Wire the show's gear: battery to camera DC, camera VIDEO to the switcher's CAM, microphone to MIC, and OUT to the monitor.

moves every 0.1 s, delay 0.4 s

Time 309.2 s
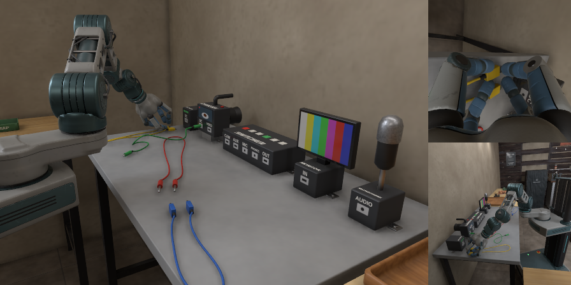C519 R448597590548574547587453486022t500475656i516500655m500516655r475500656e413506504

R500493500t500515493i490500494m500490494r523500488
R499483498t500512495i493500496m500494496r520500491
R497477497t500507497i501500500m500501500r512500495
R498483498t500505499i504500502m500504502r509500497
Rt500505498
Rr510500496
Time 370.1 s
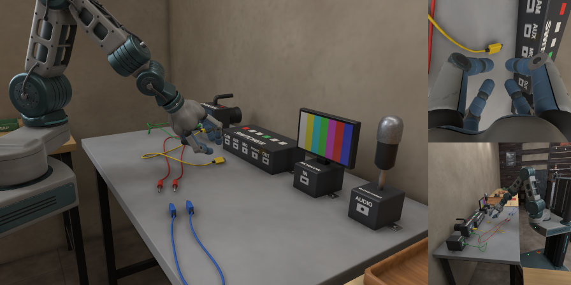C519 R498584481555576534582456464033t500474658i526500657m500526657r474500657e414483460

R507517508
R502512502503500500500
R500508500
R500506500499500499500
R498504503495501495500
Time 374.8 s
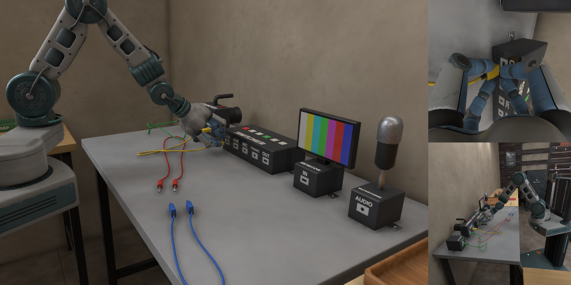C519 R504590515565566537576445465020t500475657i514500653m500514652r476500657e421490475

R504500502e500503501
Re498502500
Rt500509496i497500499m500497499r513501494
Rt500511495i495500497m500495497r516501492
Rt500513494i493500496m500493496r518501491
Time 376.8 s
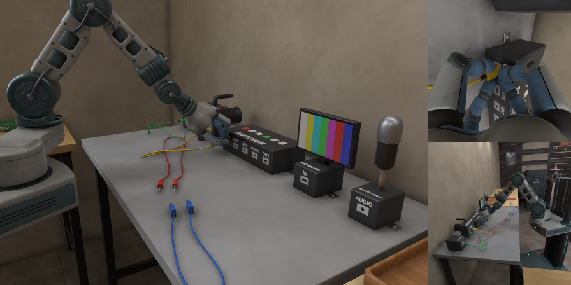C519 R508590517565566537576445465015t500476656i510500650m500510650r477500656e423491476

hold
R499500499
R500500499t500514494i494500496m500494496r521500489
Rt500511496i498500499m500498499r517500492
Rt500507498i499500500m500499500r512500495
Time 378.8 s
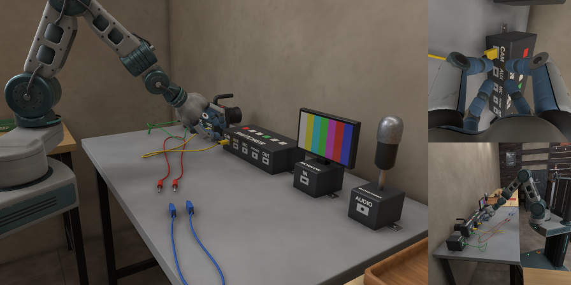C519 R502581509566565538575445465034t500473657i526500656m500526657r473500657e413485470

R480494478500530499500
R480494479500530499500
R481495479500530499500
R482496478499531499500
R483498479499531499500
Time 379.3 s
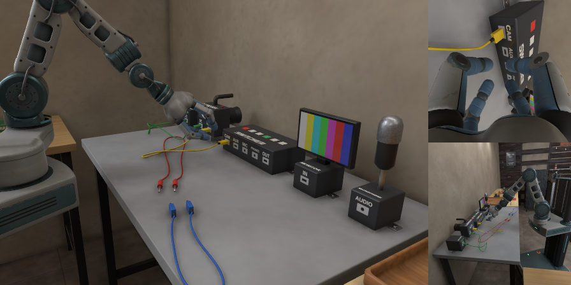C519 R495579500574566513558446440035t500473658i527500657m500527657r472500657e402483474

R483499480499530499500
R483500479499530499500
R484502479500531499500
R484504480500531499500
R485505480499530500500
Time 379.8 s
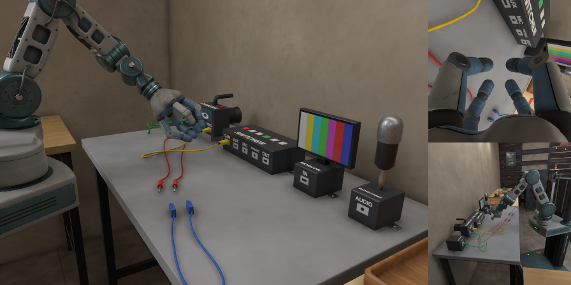C519 R485577488571565473519445418035t500473658i527500657m500527657r472500657e395486482

R486507479499530500500
R487510479499530500500
R487513479499530500500
R487515480499529500500
R489514482500526499500
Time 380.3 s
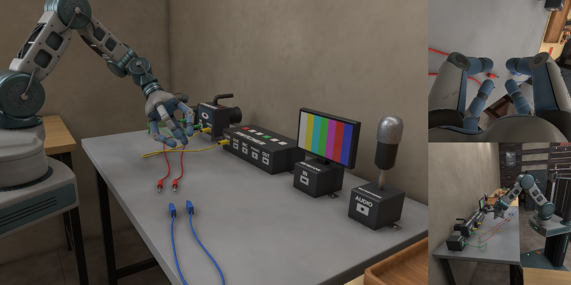C519 R476578476548564440473445421035t500473658i527500657m500527657r472500657e401493492

R491512485500521500500
R495507491500513500500
hold
hold
hold
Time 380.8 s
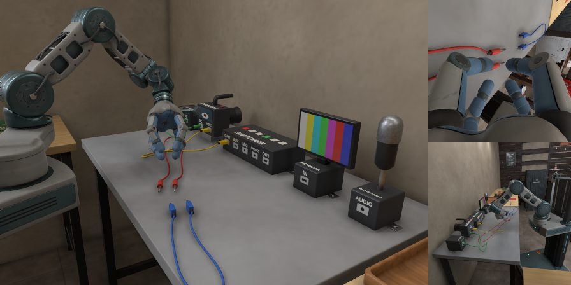C519 R469585466513563424438445444035t500473658i527500657m500527657r472500657e415502498

R505503489
R510507479
R513509474
R513510476e512507490
R511514479
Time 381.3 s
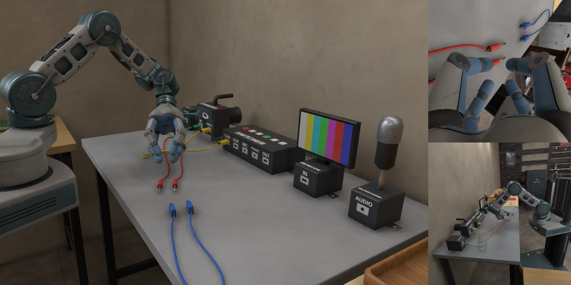C519 R468586464507563423434445449035t500473658i527500657m500527657r472500657e419504499

R508518483500499500500
R505516490
R502510497t500501500
R500507501t500504498i495500498m500495498r505500498
R500505502500500500500t500505500i496500500m500496500r504500500
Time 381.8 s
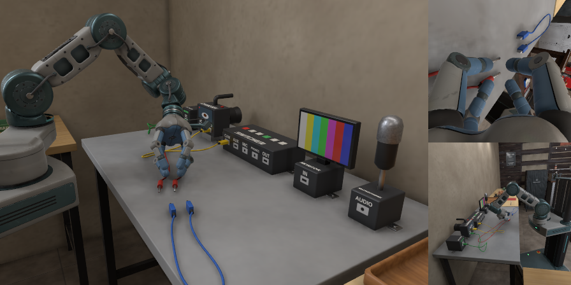C519 R474592452507563423434445449035t500473658i527500657m500527657r472500657e425506494

R500505502
R500504501t500503501i492500501m500492501r507500501
R500504501t500504501i497500501m500497501r502500502
R500505501t500499500i496500500m500496500r497500501
Rt500501500i498500499m500498499r501500500
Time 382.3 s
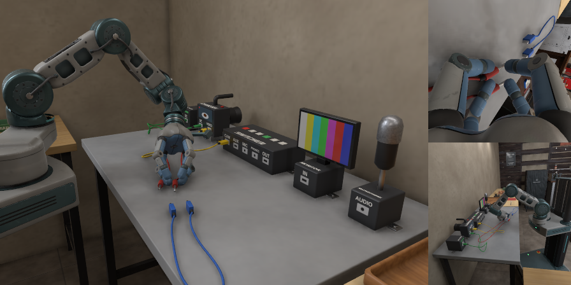C519 R475597450507563422434445449028t500477657i524500657m500524657r476500656e428509494

Rt500504498i492500497m500492497r507500497
R500504501t500507497i489500495m500489495r511500496
Rt500508497i489500495m500489495r512500495
hold
hold
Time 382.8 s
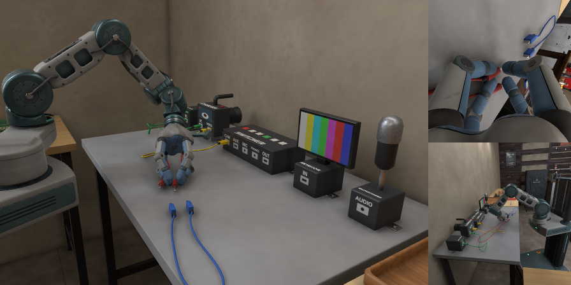C519 R475598451507563422434445449019t500481657i519500657m500518657r480500657e428510494

Ri496500498
R500501500
R500497500
R500488502
R499478503t500506497i497500499m500497499r510500496
R499479503t500504499i501500501m500501501r506500498
R500489501t500503499i502500501m500502501r505500498
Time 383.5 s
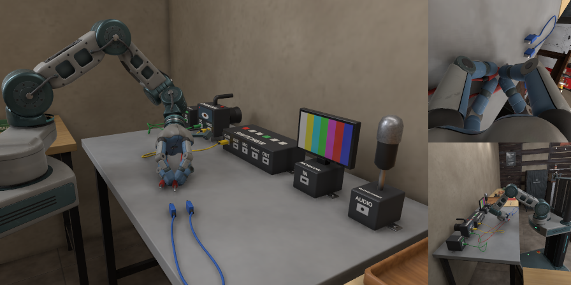C519 R475598451507563423434445449010t500482657i511500654m500511654r481500657e428510494

hold
hold
hold
R504495505500492500500
R510491511500483500500
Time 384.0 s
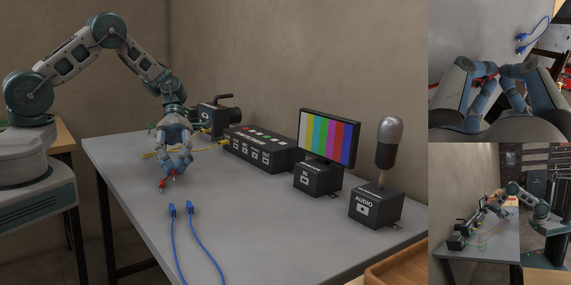C519 R475590452507563423434445449012t500481657i512500655m500512655r480500657e425505493

R513488515500477500500
R515488516500473500500
R516488516500472500500t500504498i499500499m500499499r507500497
R515489517501472500500t500505498i497500499m500497499r508500497
R516492517501471500500t500506497i496500498m500496498r510500495
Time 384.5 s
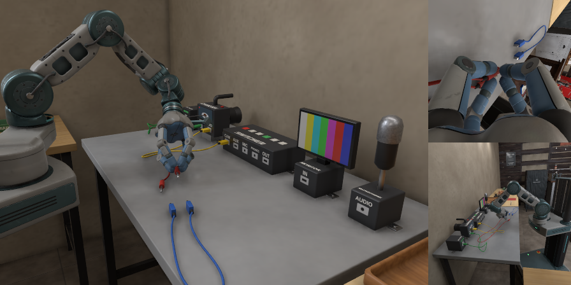C519 R477589454516563424440445442013t500481657i513500655m500513655r480500657e422503493

R517494516500471500500t500507497i496500498m500496498r511500495
R517496516500471500500i495500497m500495497r512500494
R517498515501472500500t500507496r512500494
R517500515501472501500
R518501515501471501500t500507497
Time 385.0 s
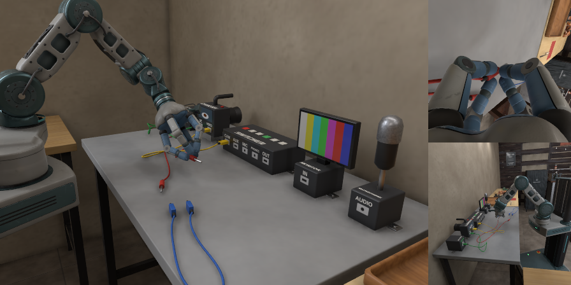C519 R486583463551563441476445420011t500481657i512500655m500511655r480500657e409494488

R518503515501471500500
R518505515501471500500
R518507515501471501500
R519509515501471501500e520500476
R519510514501471500500e526505475
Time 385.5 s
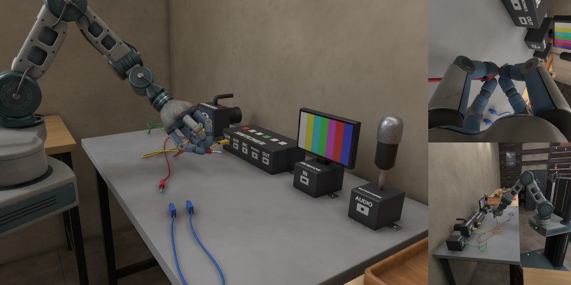C519 R496582473572564474520445419009t500482656i511500654m500511654r481500657e405487478

R519511514501472500500e533509476
R518510513501474500500e534511477
R515509510501478500500
R508505506501487500500
hold
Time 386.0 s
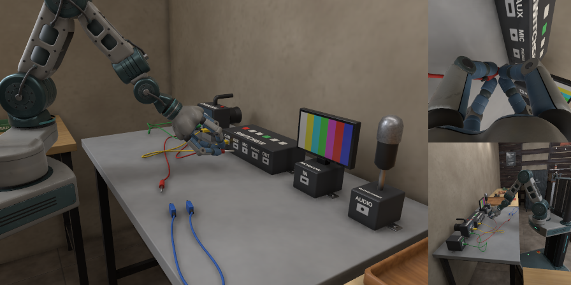C519 R505586482575565514558445440009t500482657i511500654m500511654r481500657e413487468

Rt500506497i497500499m500497499r510500495
Rt500503499i501500501m500501501r507500498
Rt500502499i502500501m500502501r505500498
R500501500500499500500
R501501502500499501500r506500497
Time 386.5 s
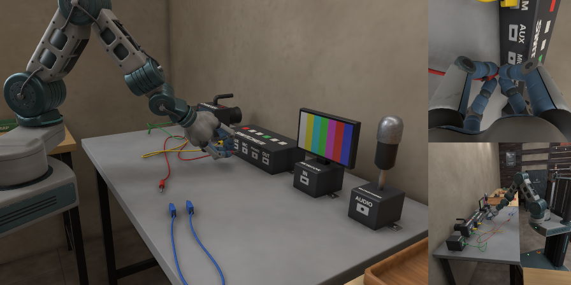C519 R511590488568564535573446459009t500482657i511500654m500511654r481500657e425491460

R504501505500499502500
R506501507
R506501505499500501500
R505500503
R505500503
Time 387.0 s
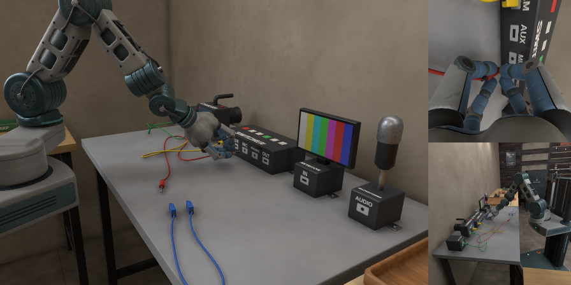C519 R511590488567565536574446459012t500481657i513500655m500513655r480500658e425491460

R504500503
R504500502
R504500502
R505500502
R504500502
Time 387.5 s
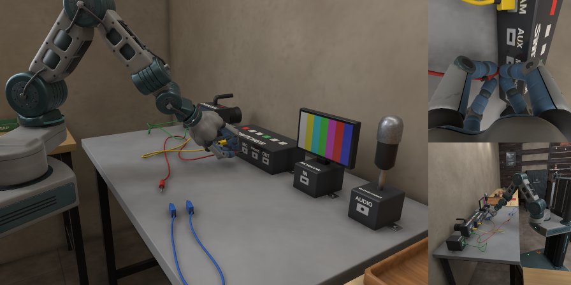C519 R514590491566566536575447460013t500481657i513500655m500513655r480500657e427492462

hold
hold
hold
R501500501
R503500502
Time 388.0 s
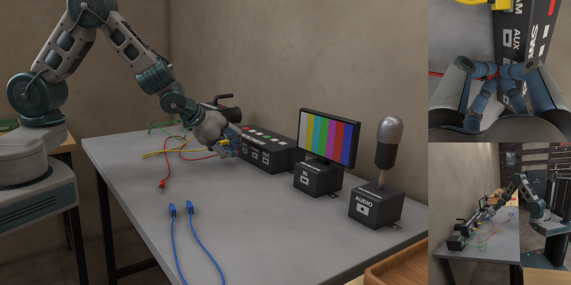C519 R516591492566566536575447460013t500481657i513500655m500513655r480500657e429492463

R504500502
R504500502
hold
Rt500504499
Rt500505498i498500499m500498499r508500497
Ri497500499m500497499r509500497
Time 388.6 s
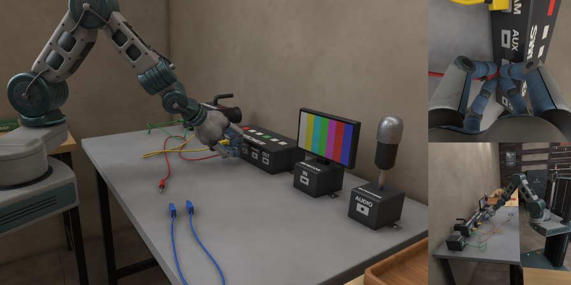C519 R517591492566566536575447460013t500481657i513500655m500513655r480500657e429493463

Rt500506497i495500498m500495498r511500495
Rt500507496i495500497m500495497r512500494
Rt500506498i496500498m500496498r509500496
Rt500502500i499500500m500499500r503500499
Rt500498501i502500501m500502501r498500501
Rt500496500i504500500m500504500r496500500
Rt500495500i506500500m500506500r495500500
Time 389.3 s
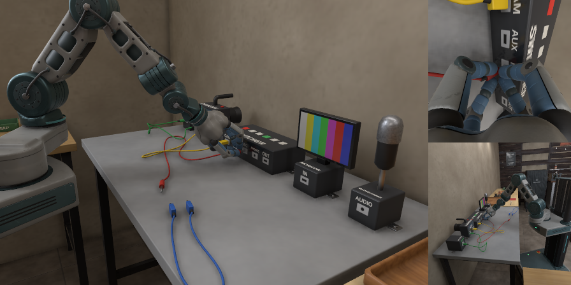C519 R517591493566566536575447460010t500482657i511500654m500511654r481500657e430493463

R500500500t500491499i511500501m500512501r492500499
Rt500493500i511500502m500511502
Rt500497500i509500502m500509502r497500500
R499501500500500499500
R498503499502499496500i503500501m500503501
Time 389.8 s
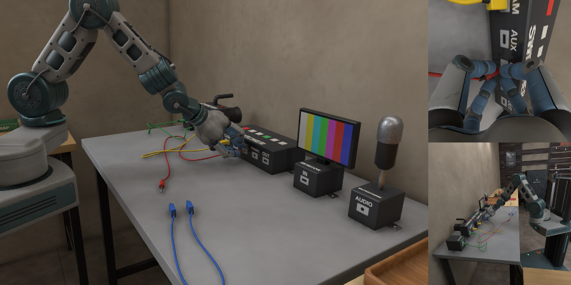C519 R518590493566566536575447460017t500478657i515500655m500514655r477500658e430493463

R496506498504498494500
R496507497505498492500
R496507498505499492500
R496507497505499492500
R496507497504498492500
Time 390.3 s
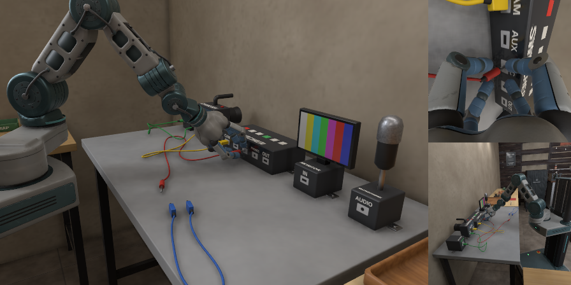C519 R517591493567564537574446460034t500472657i526500657m500526657r472500657e430493463

R497505497503499494500
hold
hold
hold
Rt500504500i496500500m500496500r505500500
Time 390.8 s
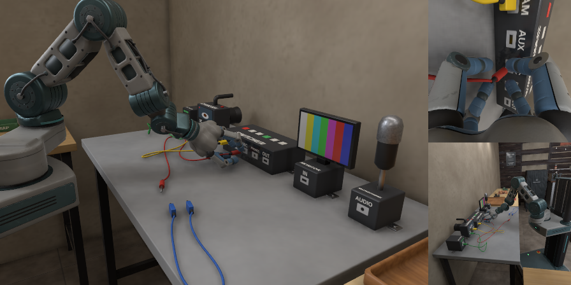C519 R515594491574551544567439457035t500473657i527500657m500527657r472500657e435500456

hold
Rt500504500i496500500m500496500r505500500
Rt500504500i496500500m500496500r505500500
Rt500504500i496500500m500496500r505500500
Rt500504500i496500500m500496500r505500500
Rt500505500i496500500m500496500r505500500
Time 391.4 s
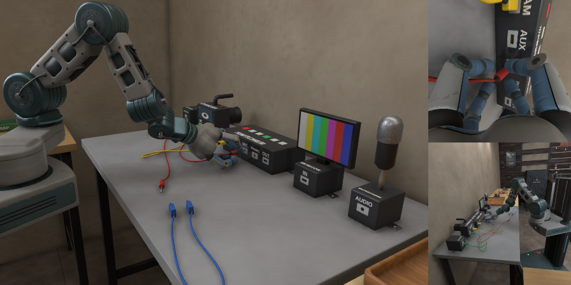C519 R515595491575549545566438457029t500476657i524500657m500524657r476500658e436502455

Rt500505500i496500500m500496500r505500500
Rt500505500i496500500m500496500r505500500
Rt500505500i495500500m500495500r506500500
Rt500504498i494500497m500494497r507500496
Rt500514493i479500489m500479489r522500488
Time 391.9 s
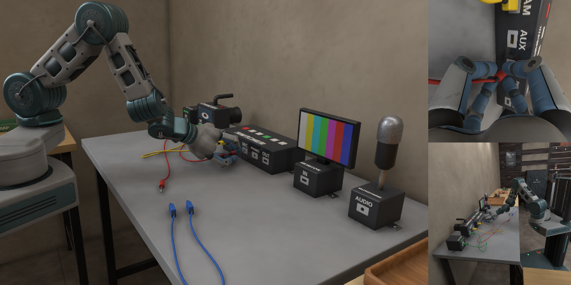C519 R515595491575549545566438457017t500482657i518500657m500518657r483500658e436502455

Rt500522486i467500478m500467478r534500477
Rt500525484i464500474m500464474r537500473
Ri465500475
hold
Rm500465475
hold
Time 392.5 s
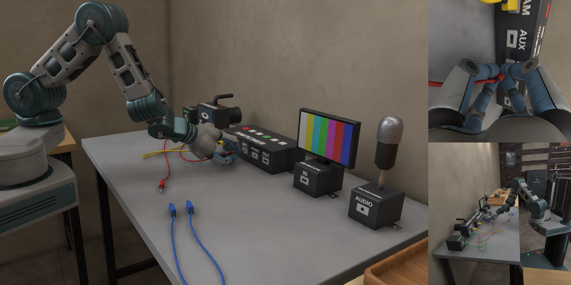C519 R515594491575548545565438456009t500487657i515500657m500515657r487500658e435502455

hold
R500502501
hold
R502502503
R505502504
R507502505
R507502505
R505502504
hold
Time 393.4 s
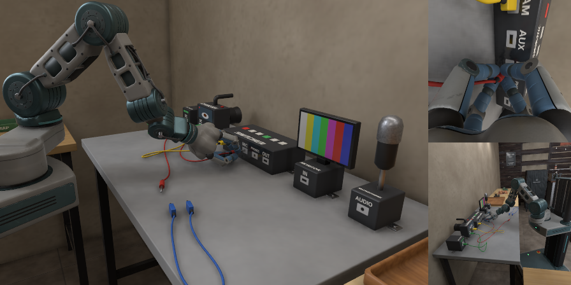C519 R515594491576548544565438456009t500487656i514500657m500515657r487500657e436502455

hold
R507503505
R511503508
R512503508
R510504507
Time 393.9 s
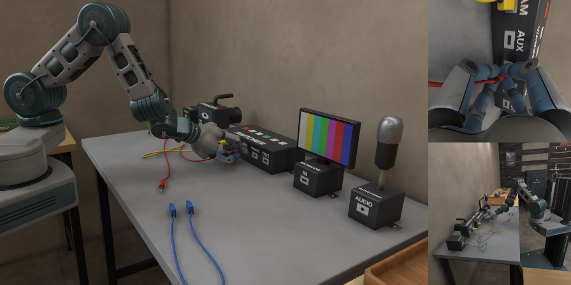C519 R517594492576548544565438456009t500487656i514500657m500515657r487500657e437502456

hold
hold
R502502503
R500501501
R498501500
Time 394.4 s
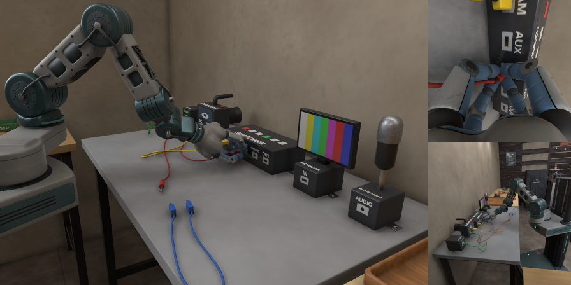C519 R520595494576548544565438456009t500487656i514500657m500515657r487500657e438503457

R497501500
hold
hold
R498502500
R499502501t500522486r535500474
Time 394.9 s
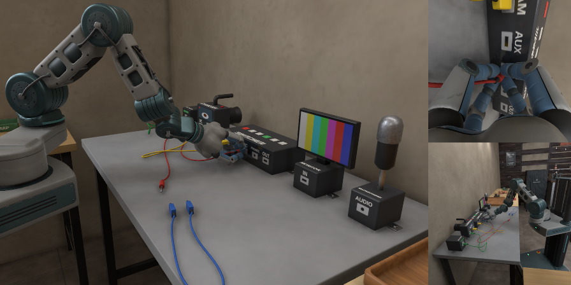C519 R519595494576548544565438456009t500487656i514500657m500515657r487500657e438503457

Rt500515490i475500483m500474483r526500482
Rt500500497i494500495m500493495r506500494
Rt500490501i508500500m500508500r491500500
Rt500489502i510500501m500510501r488500501
Rt500489502i511500501m500510501r488500501
Rt500496501i506500501r494500501
Ri501500500m500502500
Rt500499500i502500500m500502500r498500500
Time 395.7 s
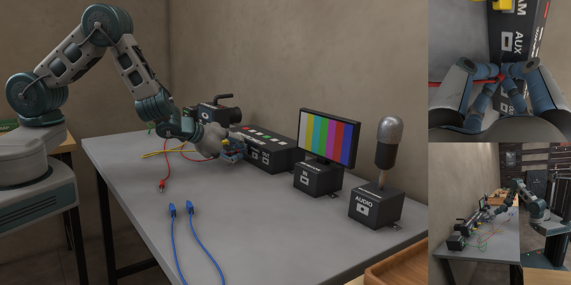C519 R519595494576548544565438456013t500484656i516500656m500517656r485500656e438503457

R499500499m500501500
R497499497
R494495496t500499500
R491490494
R488481486
R487475480
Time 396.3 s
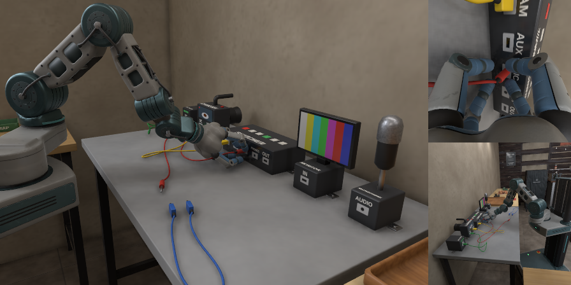C519 R519595494575549545566438457033t500474658i526500657m500527657r474500658e438503457

R491482485
R497493493
hold
hold
R491495497500508501500
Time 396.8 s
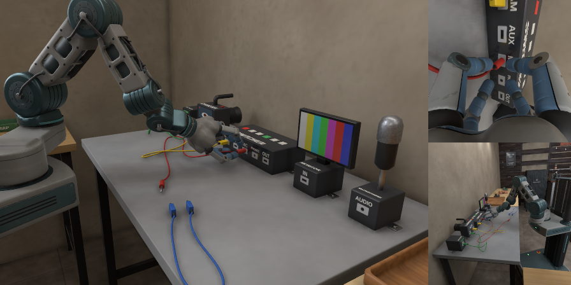C519 R514588488575549544566438456036t500472658i527500657m500527657r473500658e431497454

R482491495499516502500
R473488494499522503500
R470488491499526503500e449476536
R469488489499528502500e446484536
R469486490499529502500e453493534
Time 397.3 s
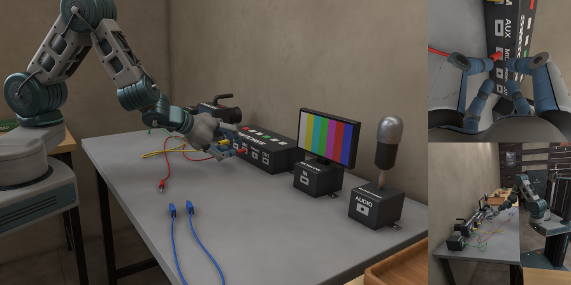C519 R512585486577549541564439454035t500473658i527500657m500527657r473500658e428494454

R472488489499530502500
R473489489499531501500
R472493490499530501500
R472495491499530501500
R473498491500530502500
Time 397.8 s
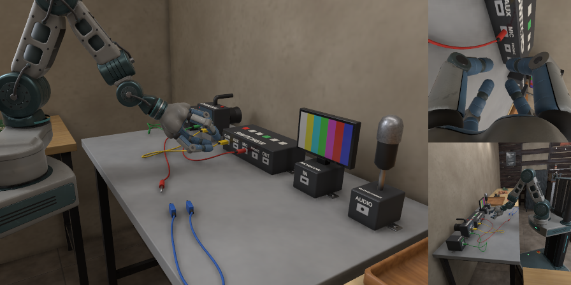C519 R497580480584554505542441431035t500473658i527500657m500527657r473500658e404484470

R474500491500529502500
R474503491500529502500
R474505491501529502500
R475507491501529502500
R475508491501529501500
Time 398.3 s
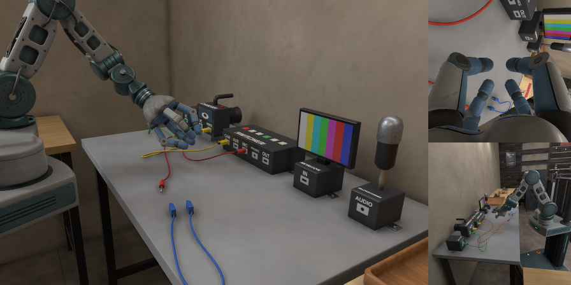C519 R482577473573557463504442418035t500473658i527500657m500527657r473500658e395487483

R476511491502529501500
R477513491502528501500
R480512492502525502500
R484510493501521501500
R490506496501513501500
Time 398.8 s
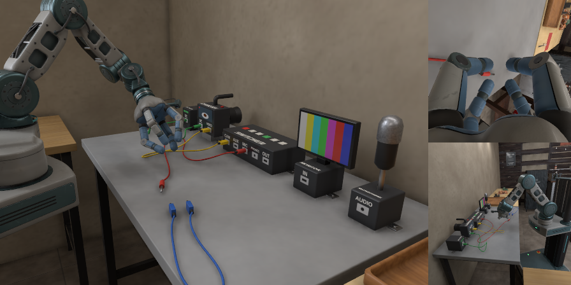C519 R468580468544560433464444425035t500473658i527500657m500527657r473500658e399494492

hold
hold
hold
R507504489500502500500
R513508478500503500500
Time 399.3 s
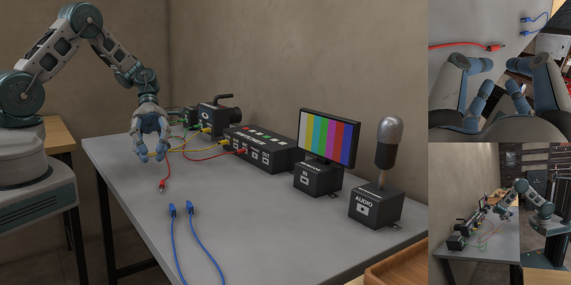C519 R458585464515563424439445443035t500473658i527500657m500527657r473500658e407499496

R517511473500504500500
R516512475500504500500
R513515478500503499500
R511519482500502499500
R506516490
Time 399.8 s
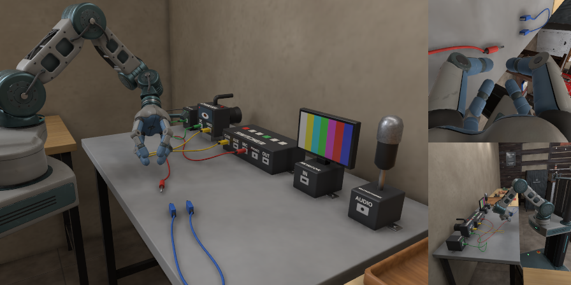C519 R460587459512563423437445445035t500473658i527500657m500527657r473500658e411499495

R502512497500500500500t500501500r501500500
R500507500t500504498i495500498m500495498r506500498
R500505501t500504500i496500500m500496500r505500500
R500504502
R500504502t500503501i492500501m500497501r504500501
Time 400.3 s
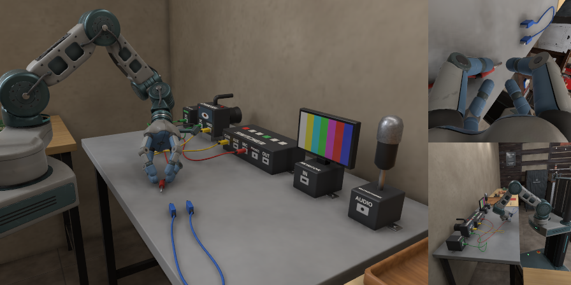C519 R467595449508563423434445448035t500473658i527500657m500527657r473500658e421504493

R500505502t500504500i496500500m500496500r504500500
R500505502t500498500i495500500m500495500r498500500
Ri497500500m500495500
Rt500501500i497500499m500498499r503500499
Rt500504499i493500497m500494497r507500498
